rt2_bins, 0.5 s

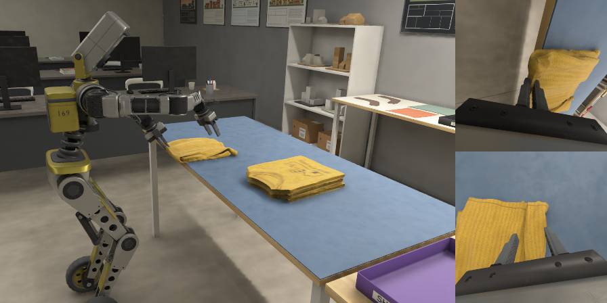R 609 -96 120, 48 1 -88, 25 -96 13, 53. L 412 65 27, 54 -12 -83, 84 0 55, 6. Base. Camera -194 -1729 646, 45 83 -32, 88 -47 3

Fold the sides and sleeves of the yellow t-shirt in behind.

0 167 127 117 144 133 97 132 128 128 128 128 128 128 246 128 128 128
